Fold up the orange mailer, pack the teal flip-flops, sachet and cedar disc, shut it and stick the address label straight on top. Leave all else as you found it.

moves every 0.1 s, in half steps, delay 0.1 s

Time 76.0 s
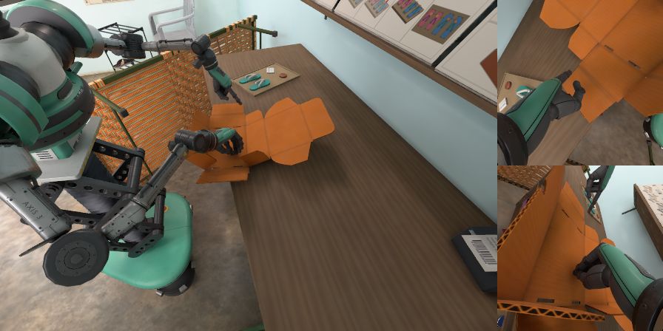C548 R481639389541591505522485596000t512548621i521548625m503549624r488551622l472553609e415604291 L463631467470595503406470516000t539416586i527356597m505460564r490463559l479462554e376585500

L524510506503510500500
L547518510504520501500e540504482
L550524510504520501500
L540526509503516500500i500500501
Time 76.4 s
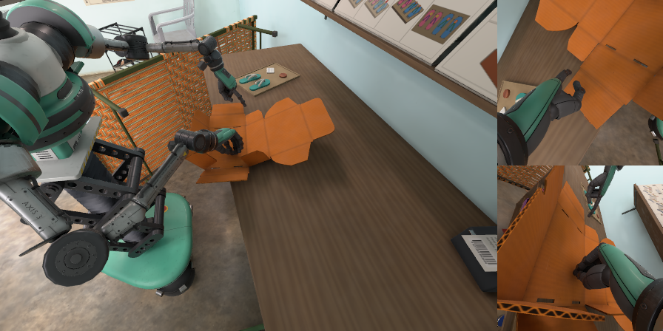C548 R481639389541591505522485596000t512548621i521548625m503549624r488551622l472553609e415604291 L469633469470595507408469524000t539416586i527356596m505460564r490463559l479462554e381586498

L522530506501510499500
L507532504
L493522502i500501500
L483516501i500498496
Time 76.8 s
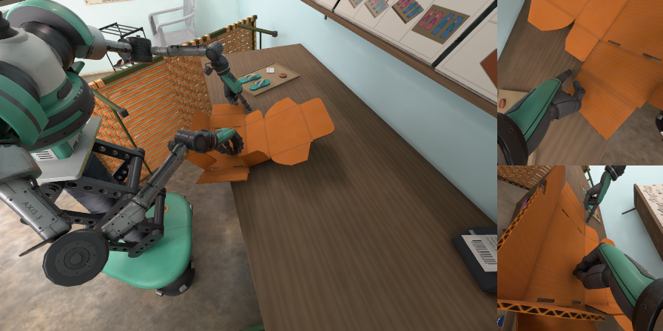C548 R480639389541591505522485596000t512548621i521548625m503549624r488551622l472553609e415603291 L473638470472596509409471529000t539416586i527355595m505460564r490463559l479462554e385588495

L479512500i500498497
L477508498i501505506
L474504499502498504500i502512514
L473504497500494506500i503512514
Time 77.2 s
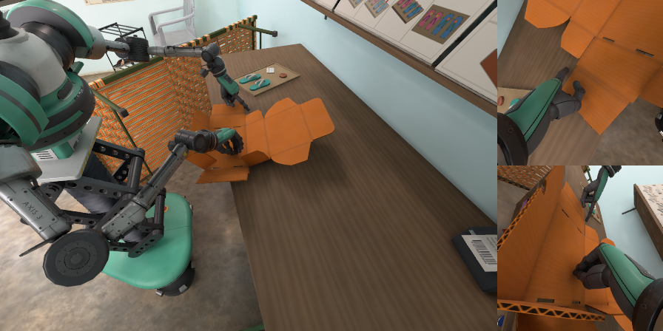C548 R480639389541591505522485596000t512548621i521548625m503549624r488551622l472553609e415604291 L469639470473596510409471529000t539416586i526351589m505460564r490463559l479462554e381588497

L469506496500490506500i504511513
L464508495500488506500
L461510495500488506500i502508510
L461510495502488507500i499509510
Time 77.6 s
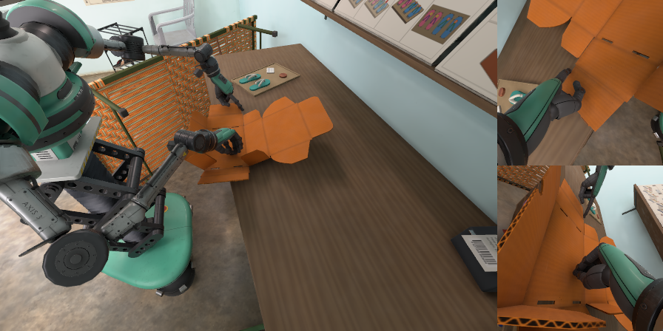C548 R480639389540591505522485596000t512548621i521547624m503549624r488551622l472553609e415604291 L463639469473596507407472522000t539416586i529354594m505460564r490463559l479462554e376587499

L466510493502490507500i497511512
Ri498482490 L473508494502492507500i495512513
L492502500i495512513
L512494505i496512512
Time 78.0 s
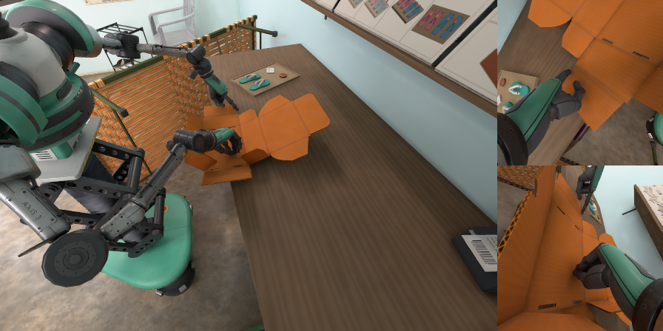C548 R479639389540592505522485596000t512548621i521547624m503549624r488551622l472553609e415604291 L458638467472596505405472515000t539416586i527356596m505460564r490463559l479462554e371585502

L523484507i497509509
L523476507i498503502
L516480503i500495494
Li502493492
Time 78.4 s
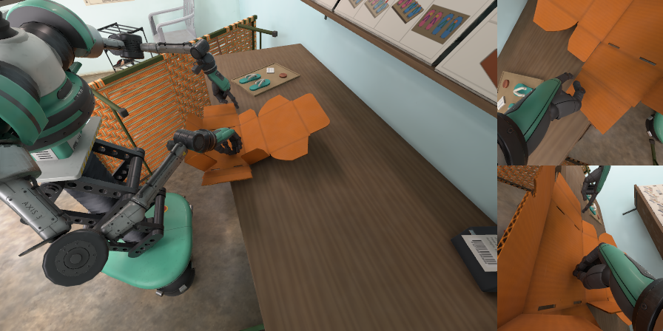C548 R479639389540592505522485596000t512548621i521546624m503549624r488551622l472553609e415604291 L462634468470595505406470515000t539416586i524364604m505460564r490463559l479462554e375586500

Li502494494
Li502497497
hold
R503522497
hold
L504502498
hold
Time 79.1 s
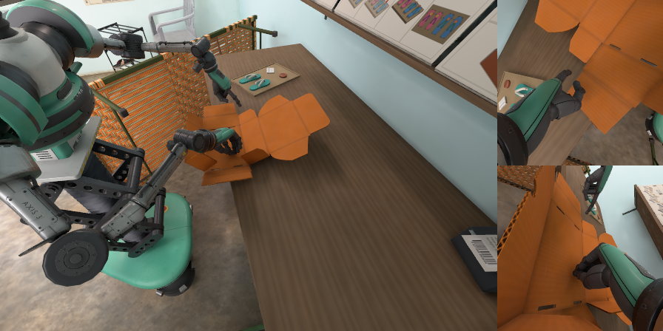C548 R479639389540592505522485596000t512548621i521546624m503549624r488551622l472553609e415604291 L462634468470595506406469515000t539416586i527357597m505460564r490463559l479462554e376585500

hold
hold
R503526497 L523510510495520493500
R503528497 L544518520491542489500
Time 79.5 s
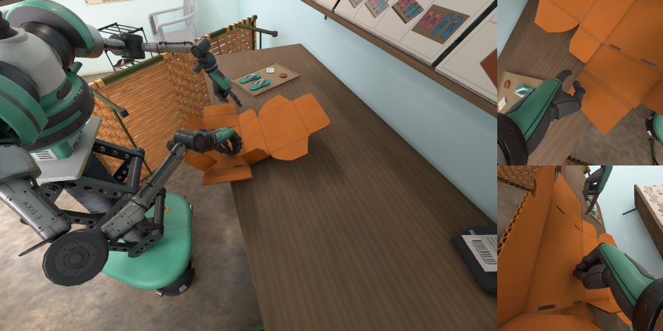C548 R479639389540592505522485596000t512548621i521546624m503549624r488551622l472553609e415604291 L463634468470595506406470517000t539416586i527357597m505460564r490463559l479462554e376586500

L551522521489550488500
L552522523489552485500
L554522521491552484500
L552522520491552484500
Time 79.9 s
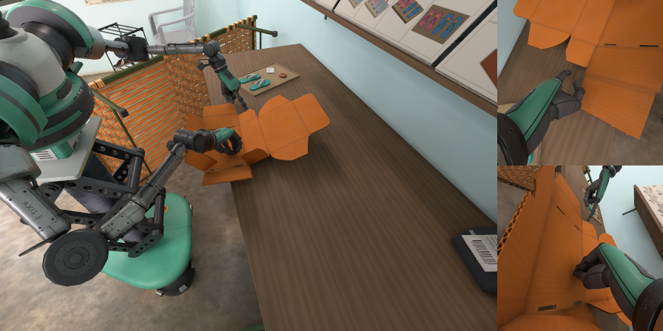C548 R479639389540592505522485596000t512548621i521545623m503549624r488551622l472553609e415604291 L474638473482598507417481553000t539416586i527357597m505460564r490463559l479462554e381588497

L553524518491552484500
L550522516493548483500
L535514494497530489500
L518506471
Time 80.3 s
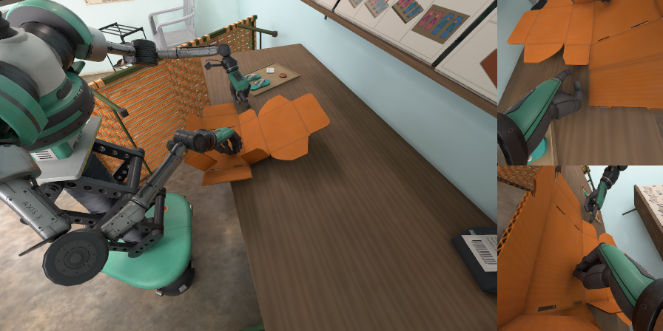C548 R479639389540592505522485596000t512548621i521545623m503549624r488551622l472553609e415604291 L485642476496600505440494580000t539416586i527357597m505460564r490463559l479462554e391590490

L508502464
L505500467
L500488476i504498498
L492476482i510495495
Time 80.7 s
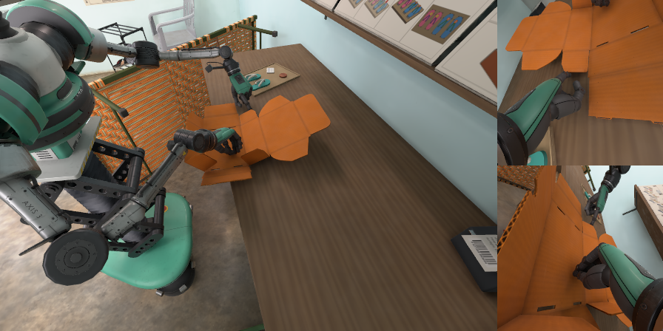C548 R480639389540591505522485596000t512548621i521544623m503549624r488551622l472553609e415604291 L486642471497600504440495580000t539416586i520360600m505460564r490463559l479462554e393591488

L486472485496506502500i514493492
L485476484490508505500i514491488
Rt508530481 L486482482485510508500i513497493
L486486482481510510500i505496493
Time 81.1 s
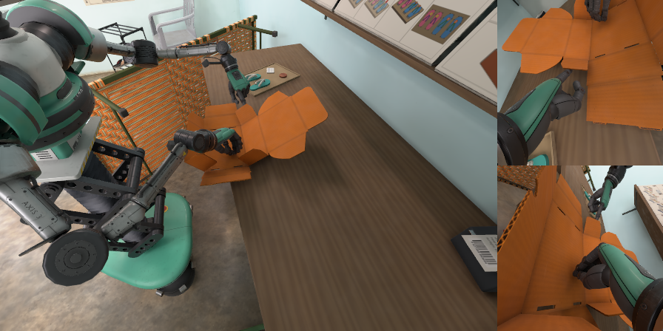C548 R480639389540591505522485596000t512548621i521545623m503550625r488551622l472553609e415604291 L483636468495600499442498582000t539416586i533353592m505460564r490463559l479462554e391590490

L490492478478510513500i496498497
L493496475478510513500i487502502
L497498470478512513500i487505506
L500502467478512513500i487509510
